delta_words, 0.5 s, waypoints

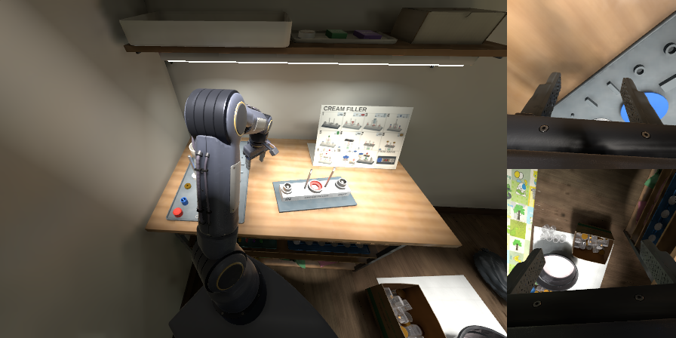R 493 405 -55, 0 100 0, -32 0 95, 110. L 6 552 549, -8 99 9, -77 0 -64, 68. Base. Head 43 47. Camera 646, 0 73 68, 100 0 0

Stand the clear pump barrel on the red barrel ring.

R right 0 tipaway 0 L left 118 up 16 near 115 tipnear 4 ccw 2 tipright 4
